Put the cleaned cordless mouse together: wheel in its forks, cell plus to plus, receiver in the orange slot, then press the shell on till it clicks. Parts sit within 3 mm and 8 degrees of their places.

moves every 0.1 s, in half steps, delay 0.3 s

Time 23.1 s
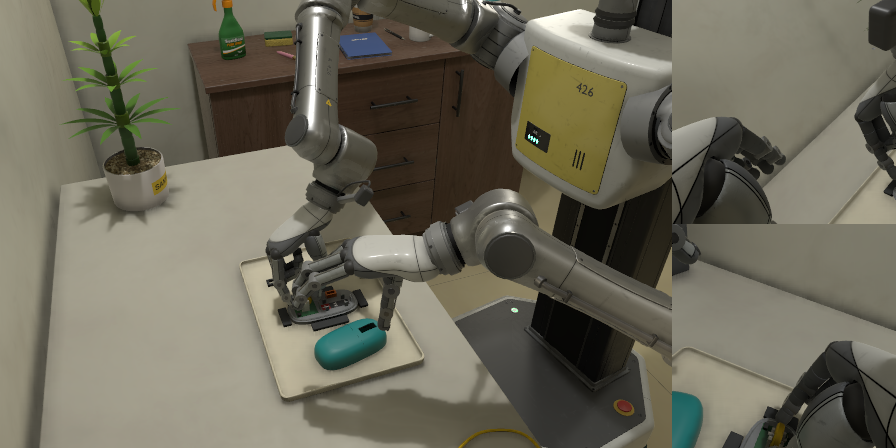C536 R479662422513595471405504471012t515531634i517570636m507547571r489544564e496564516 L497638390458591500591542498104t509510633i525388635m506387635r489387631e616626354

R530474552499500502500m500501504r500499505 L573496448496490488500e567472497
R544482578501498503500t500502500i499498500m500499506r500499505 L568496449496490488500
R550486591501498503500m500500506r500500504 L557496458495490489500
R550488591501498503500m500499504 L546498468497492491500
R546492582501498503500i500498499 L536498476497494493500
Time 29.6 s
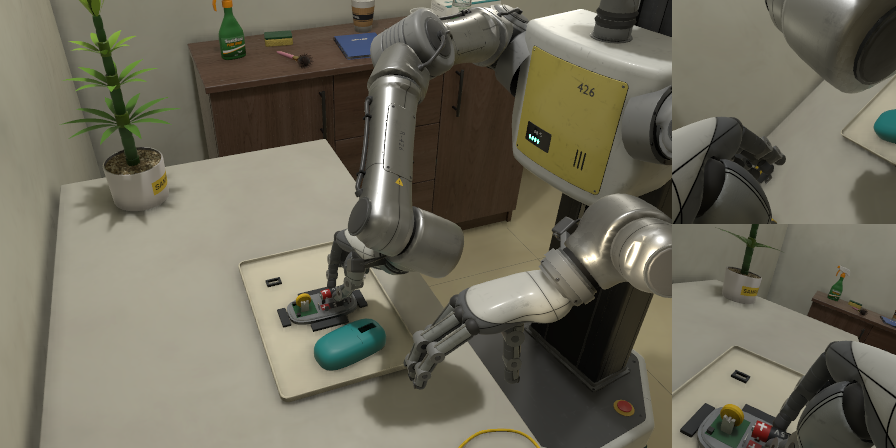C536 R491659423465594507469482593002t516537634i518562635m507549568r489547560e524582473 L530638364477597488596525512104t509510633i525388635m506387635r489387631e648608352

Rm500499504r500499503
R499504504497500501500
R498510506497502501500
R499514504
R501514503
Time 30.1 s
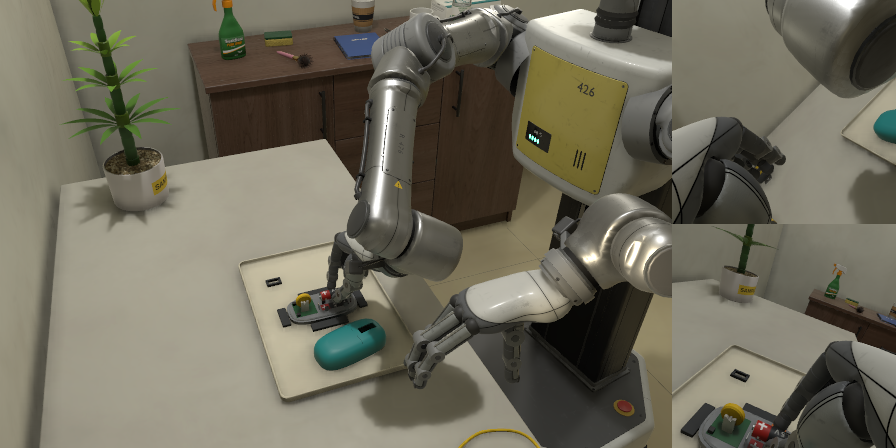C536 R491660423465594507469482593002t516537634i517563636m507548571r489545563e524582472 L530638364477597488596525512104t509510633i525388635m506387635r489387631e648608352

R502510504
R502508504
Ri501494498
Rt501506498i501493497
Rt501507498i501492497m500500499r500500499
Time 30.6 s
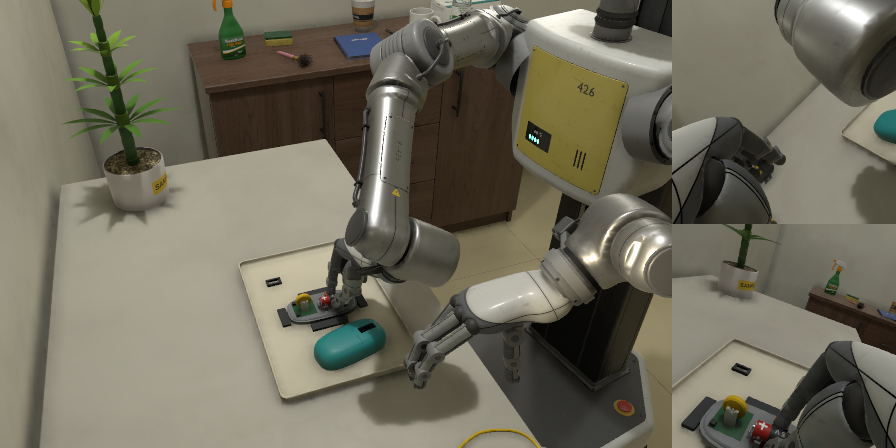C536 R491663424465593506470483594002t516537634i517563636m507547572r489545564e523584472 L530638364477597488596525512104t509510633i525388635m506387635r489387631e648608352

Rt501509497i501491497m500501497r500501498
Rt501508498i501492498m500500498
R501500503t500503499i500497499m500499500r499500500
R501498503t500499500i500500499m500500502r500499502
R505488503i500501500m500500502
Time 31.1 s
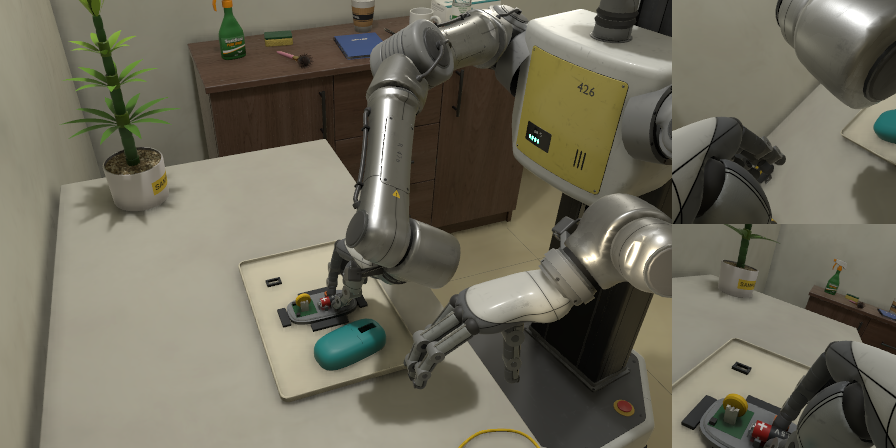C536 R491663423465593506470483594001t516537634i517563635m507548572r489545564e523585472 L530638364477597488596525512104t509510633i525388635m506387635r489387631e648608352

R511478502t500501500i500499500m499500509r500498508
R511478502t501510498i502491498m499499506r500499505
Rt501516495i502485495m500500501r500500501
Rt500498501i500502501m500500502r500500502
Rt499497502i499503502
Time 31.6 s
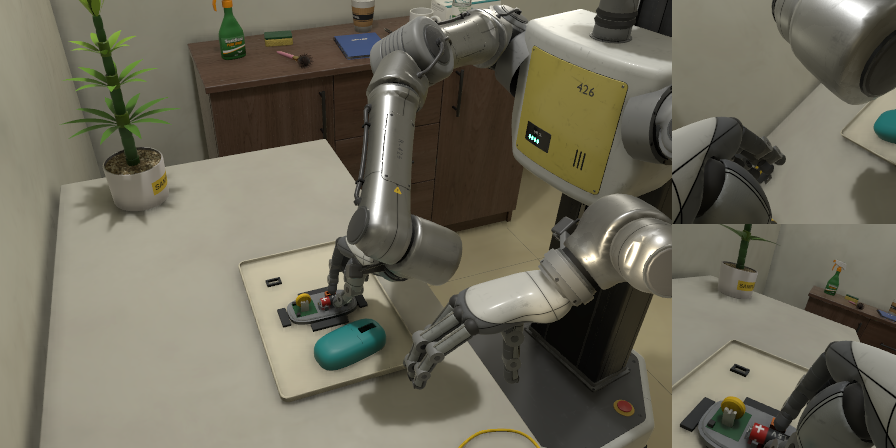C536 R492661423465594506470483594003t516537634i517564635m507547574r489544566e524583472 L530638364477597488596524512104t509510633i525388635m506387635r489387631e648608352

Rt500499502i500501502
Rt500503500i500497500
Rt501505500i501495500
Rt501510497i502490497m500500499r500500499
R501502503t502521491i504479490m500500497r500500497
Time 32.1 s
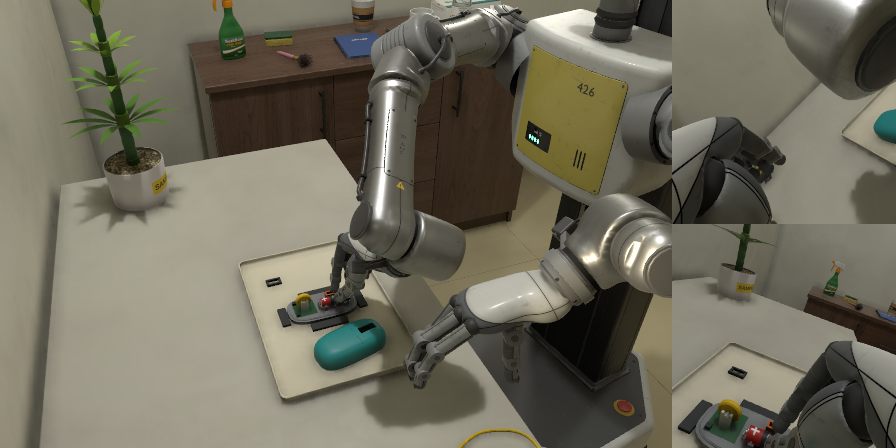C536 R493660423465594506470483594000t517541635i517560636m507547580r489543571e524582473 L530638364477597488596524512104t509510633i525388635m506387635r489387631e648608352

R501506503t503528487i505472486m500500496
R501506503t504519493i503482492r500500497
R501508503t501511497i502489496m500500497r500500497
R501510503t500506499i501493498m500500497r500500497
R501512503t500506498m500500497r500501498
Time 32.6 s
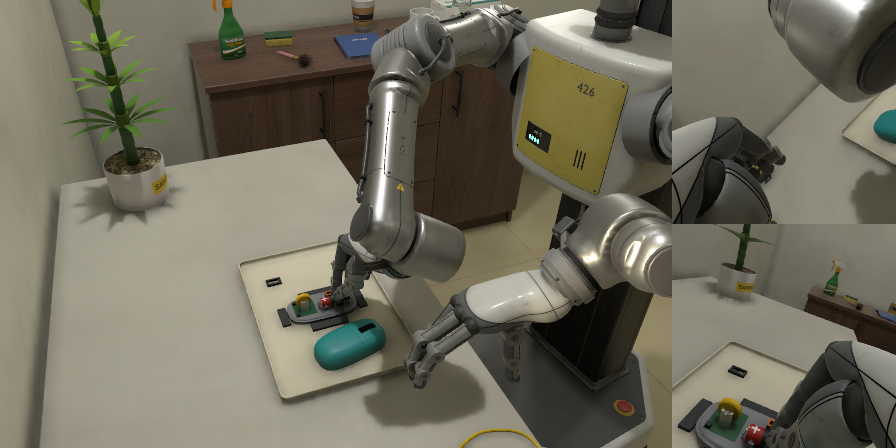C536 R493661423465594506470483594000t518546634i518556635m507547577r489544569e524583472 L530638364477597488596525512104t509510633i525388635m506387635r489387631e648608352

R501512503t500507497i501492497m500500499
R501512503t501509497i502490497m500500501r500501501
R501512503498500499500t501510497
Rt501508498i502492497
Rt501509497i501491497m500500501 L499498502
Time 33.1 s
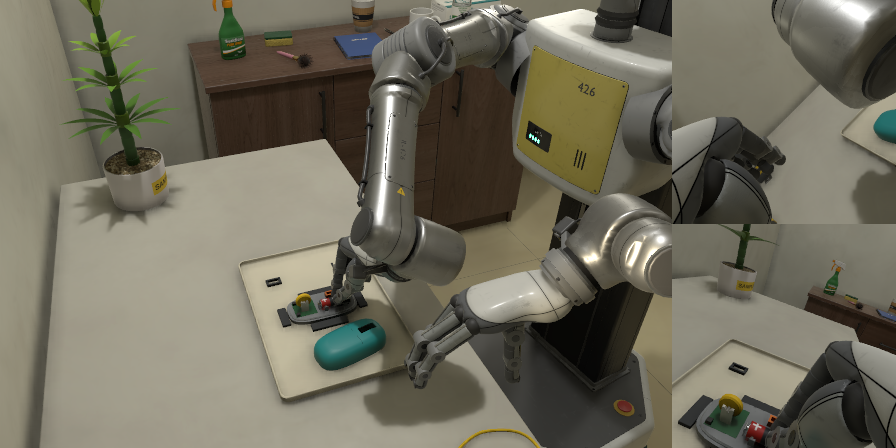C536 R493662423465593506470483594000t518545634i518556636m507547573r489544565e524584472 L530638364477597488596525512104t509510633i525388635m506387635r489387631e648608352

Rt501507498i500494498r500499501
Rt500502500i499500500m500500502r500499502
R501504503t500501500i499501500m500500503r500499502
R501494503t499497500i499505501m500500504r500500503
R501482503t499494499i499508500m500500504r500500503
R502472504499500502500t499494499i499510500r500500503
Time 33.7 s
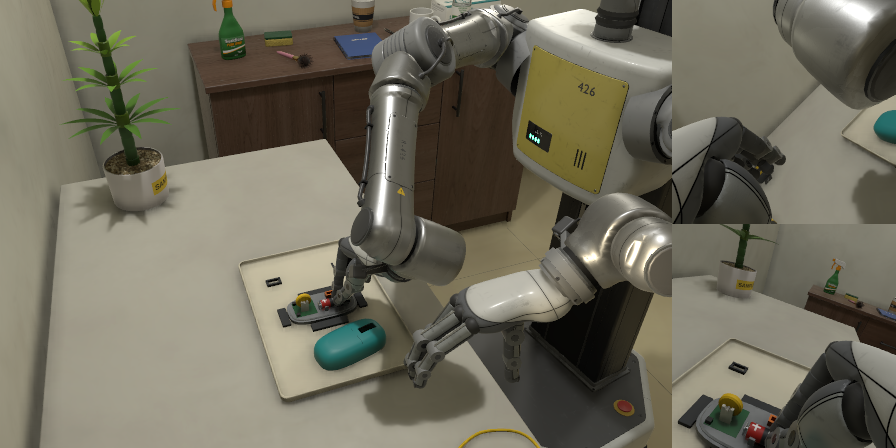C536 R493662423465593505470483594000t517544635i518556636m507547575r489544567e524584472 L530637364477597488596525512104t509510633i525388635m506387635r489387631e648608352

R502466504i499507499
R502466504
R501478503
hold
R501498503
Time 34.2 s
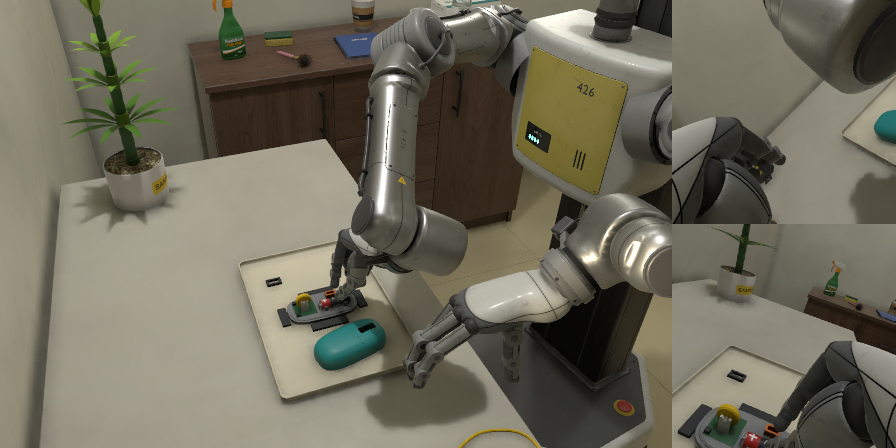C536 R493657423464593505470483594002t516537634i517564636m507547580r489544571e524580473 L530637364477597488596525512104t509510633i525388635m506387635r489387631e648608352

hold
hold
Rt499496501i499505501
Rt497484503i498519503
Rt495468502i499535502
Rt494461498i500539498
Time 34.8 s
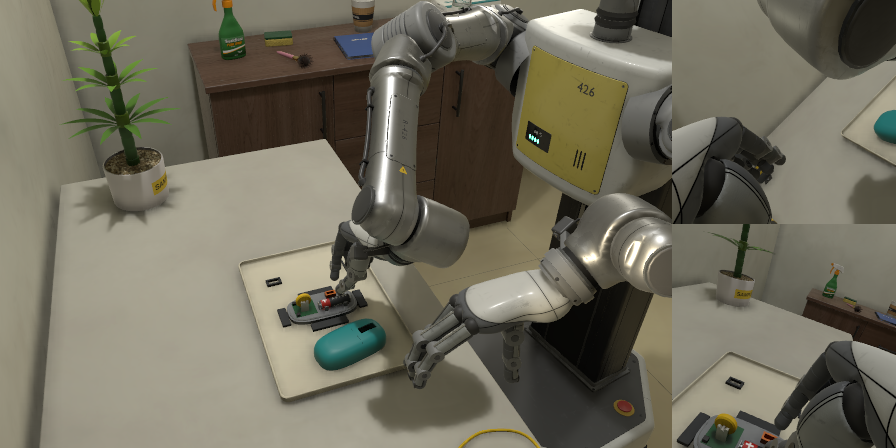C536 R493655423464593505470483594004t516536634i517565635m507547580r489544571e524578474 L530638364477597488596525512104t509510633i525388635m506387635r489387631e648608352

Rt495470496i501528496
hold
hold
hold
Rt500499500
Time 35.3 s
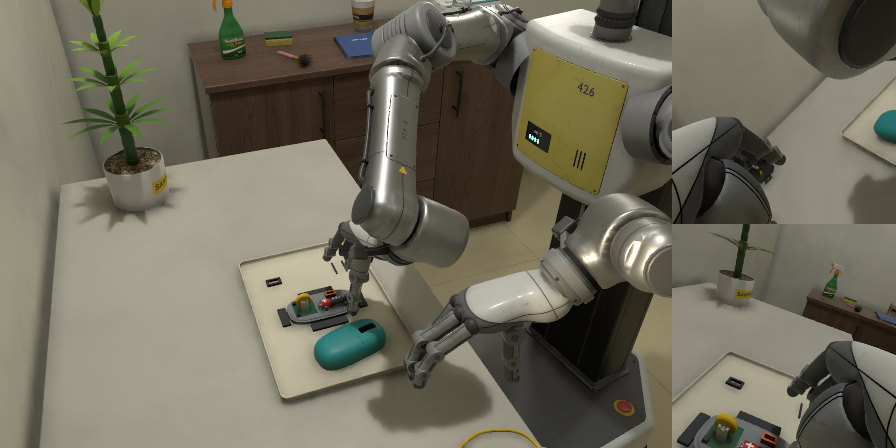C536 R493655423464593505470483594069t509494634i516610635m507547580r489544571e524578474 L530638364477597488596525512104t509510633i525388635m506387635r489387631e648608352

R501498506498498499500t501504500i500494501
R502498511498492496500t501508500i500490501
R503498517497486493500t502511501i500488501
R506498523497478491500i500489500
R508498527496472488500i500490497
R508500532496466488500t501502498i500490493
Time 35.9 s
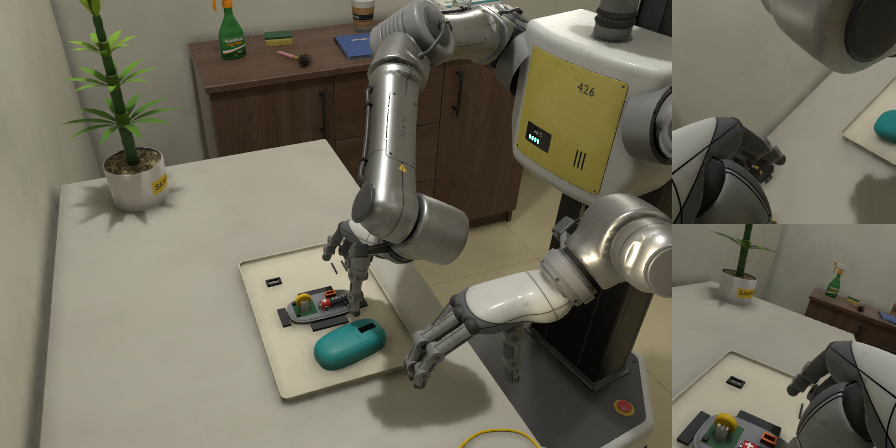C536 R493655424465594504468485593067t509493633i516606635m507547580r489544571e523577475 L530638364477597488596525512104t509510633i525388635m506387635r489387631e648608352

R509500533494464487500t501505499i500490491
R510500536492462487500t502508496i500491491
R510500536491460489500t502510494i500491495
R510500536489460491500t503510491i501490498
R507502536489462491500t502510492i501490500
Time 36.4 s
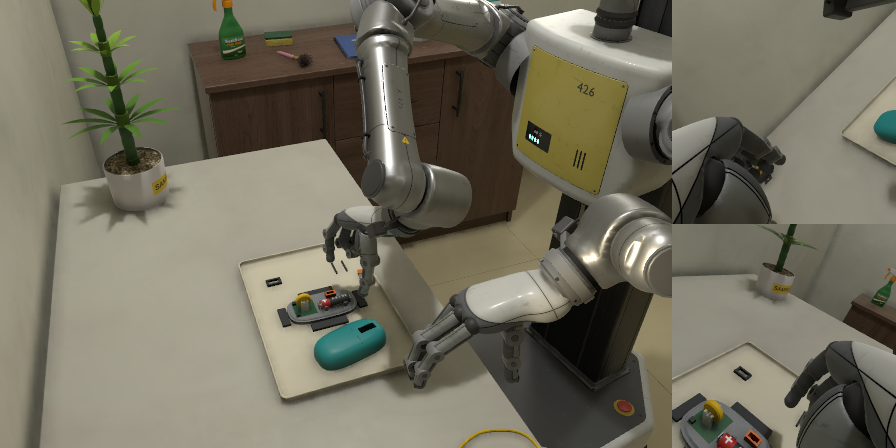C536 R495656430476597492442493581047t511504634i516587629m507547580r489544571e515566486 L530638364477597488596525512104t509510633i525388635m506387635r489387631e648608352

R507502536488462492500t502510495i501490500
R510502536486462493500t502509498i501495500
R510500536484462494500i500496500
R508502534485462497500t501505500i500498500
R508502534485464497500t501505500
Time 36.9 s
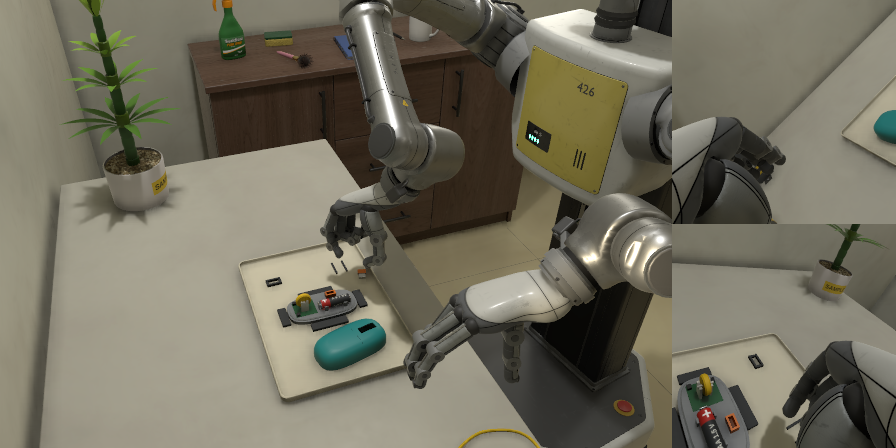C536 R498656439491596475416506554023t515520623i518572624m507547580r489544571e506557504 L530638364477597488596525512104t509510633i525388635m506387635r489387631e648608352

R508504534482466498500t501505500
R508504532484468499500t501506500
R507504529486472500500t500504498i501495498m500500499r500500499
R507502522486476500500t500502500i500500499m499500500r500499500
R507504519487482501500t500501500m500500501r500499500
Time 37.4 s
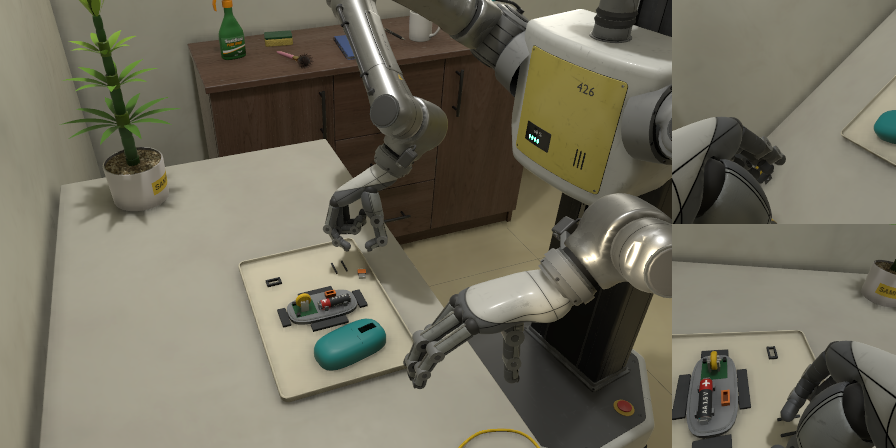C536 R501657447505591460403514520012t516529623i518569624m507547580r489544571e499554523 L530638364477597488596525512104t509510633i525388635m506387635r489387631e648608352

R504506512492488502500i500502501m500500501r500500501
R502506508494492501500e495506511
hold
hold
R499510487
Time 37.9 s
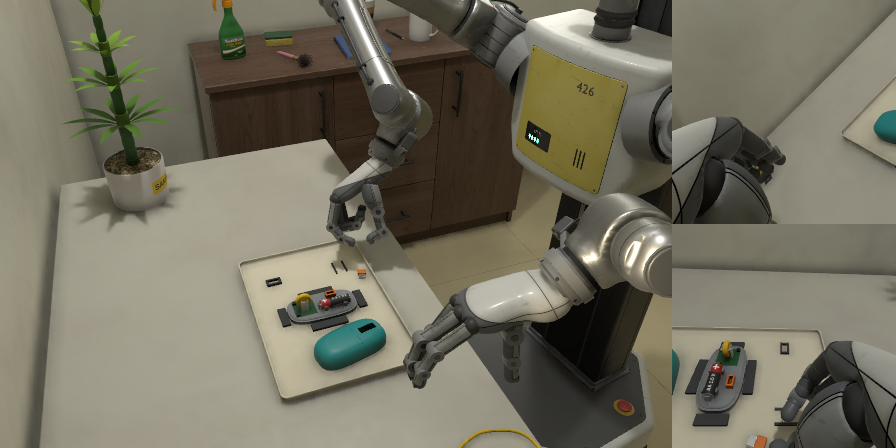C536 R503659451514586452401514498008t517533622i518568623m507547581r489543571e494556535 L530638364477597488596525512104t509510633i525388635m506387635r489387631e648608352

R499522473499500502500
R500534471
R501536481
R501532491
R501524498
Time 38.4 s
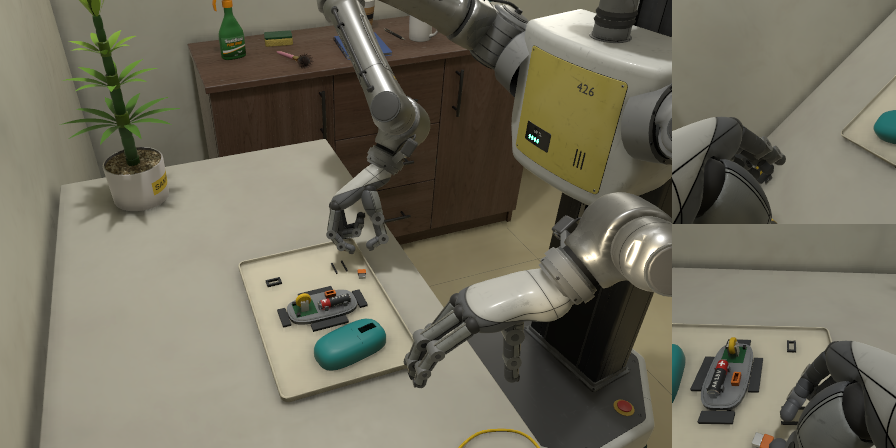C536 R503661450514586451401514496008t517534622i519568624m507547581r489543572e494559532 L530637364477597488596525512104t509510633i525388635m506387635r489387631e648608352

R501512503
hold
Rt500503500i500496500
Rt501504500i500495500
Ri500495500
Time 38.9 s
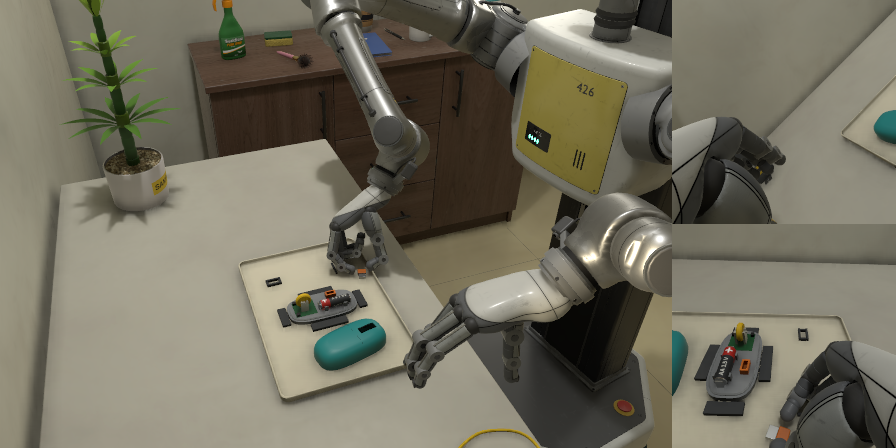C536 R503669445514586450401514496008t517534622i519568624m507547581r489543572e492565527 L530637364477597488596525512104t509510633i525388635m506387635r489387631e648608352

Ri501495500
Rt501504501i501495500
Ri501494500
Rt501504500i500494499
Rt501505500i500499499
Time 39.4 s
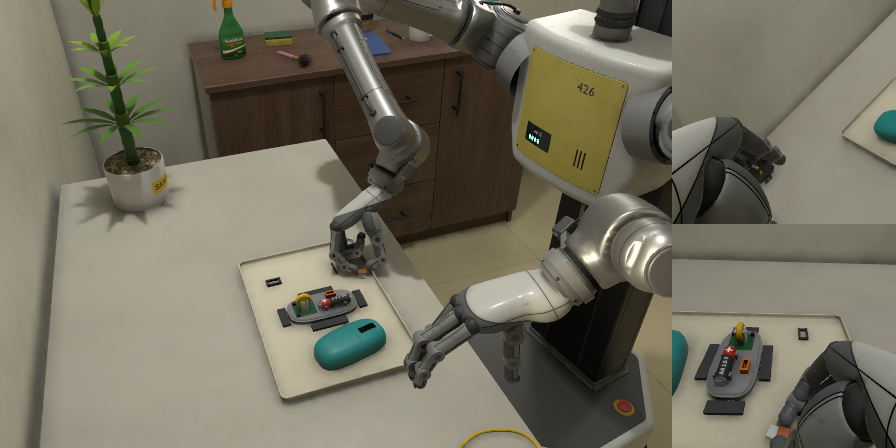C536 R503669445514586451401514496003t517536622i519564624m507547580r489543572e492565527 L530638364477597488596525512104t509510633i525388635m506387635r489387631e648608352

Rt501505500
hold
Rt501504501
Rt500499501
Rt500501499i500496498m500500498r500500498
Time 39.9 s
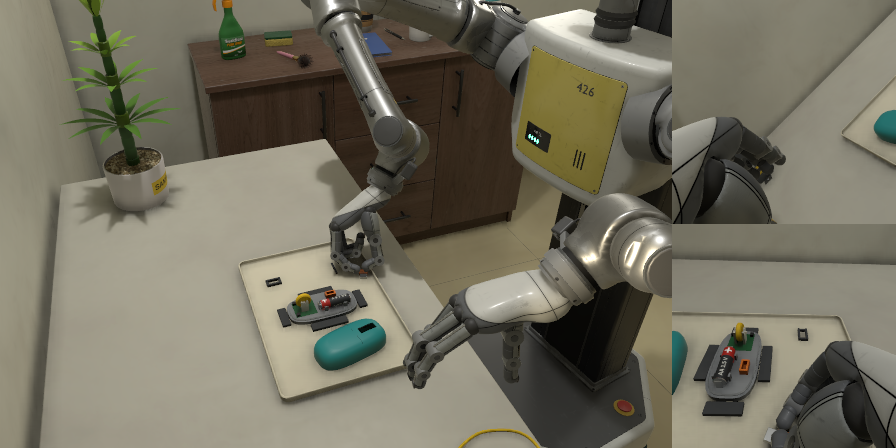C536 R502669445514586450401514496000t518541622i519559624m507547580r489543572e492565527 L529638364477597488596524512104t509510633i525388635m506387635r489387631e648608352

Rt500502499i501495498m500500496r500500497
Rt500503499i501494498r500500497
R502500504m500500496r500500497
Rt500502500m500500497r500500497
Rm500500497r500500497
Rm500500497r500500497
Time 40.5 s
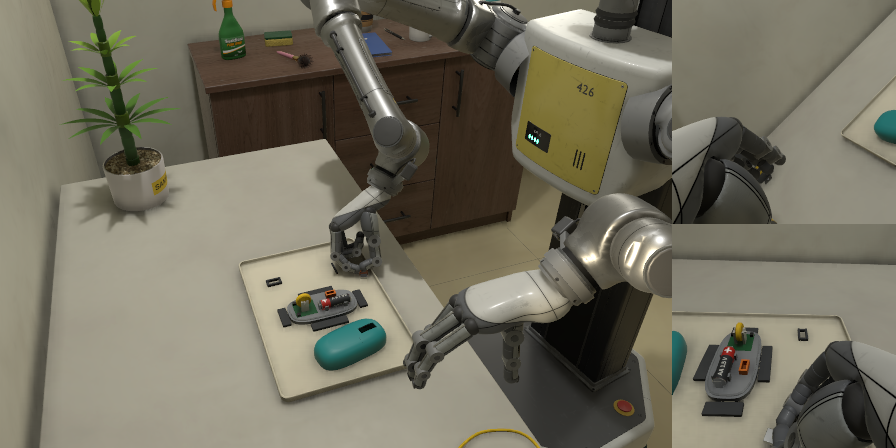C536 R502669445514586451401514496000t519545621i520559623m507547578r489543570e492565527 L529638364477597488596524512104t509510633i525388635m506387635r489387631e648608352

Rt500501500i500497498m500500498
Rt499496500i499503499m500500502r500500502
Rt498490501i498509500m500501504r500500506
Rt498489502i499510501m500500505r500500506
Rt498490502m500501504
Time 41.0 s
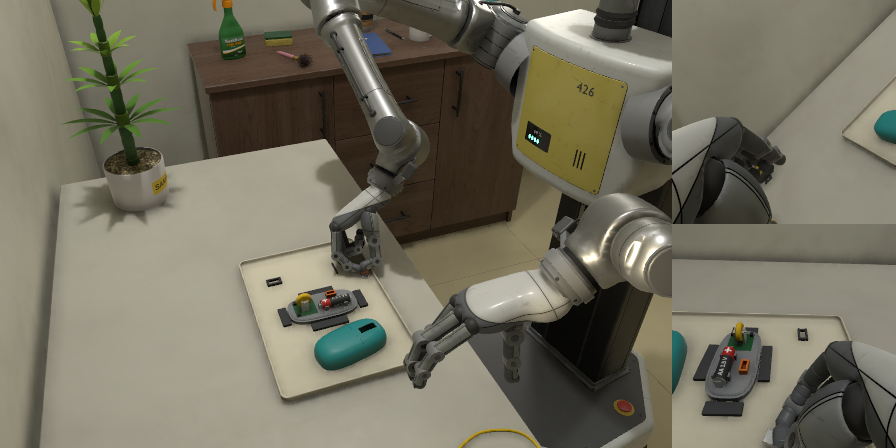C536 R502669446514586451401514496000t519545621i520557623m507547573r489543565e492565527 L530638364477597488596525512104t509510633i525388635m506387635r489387631e648608352

Rt499492501
Rt499493501m500500502
Rt499494502
R502492504
R503476507t499495502
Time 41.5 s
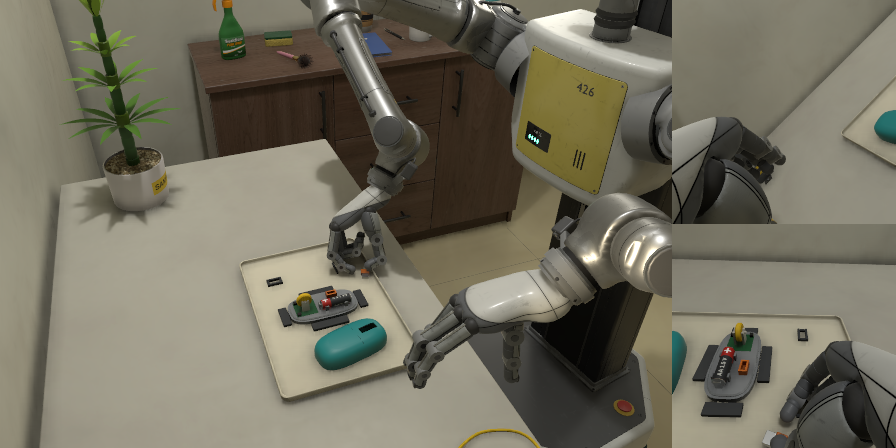C536 R502669446514586451401514496006t517535621i518568624m507548578r489543571e492565527 L530638364477597488596525512104t509510633i525388635m506387635r489387631e648608352

R503464514t500498501e509468518
R502462526t501502500e508468527
R504468529t501504499e506474531
R503476524e504480527
R502484516
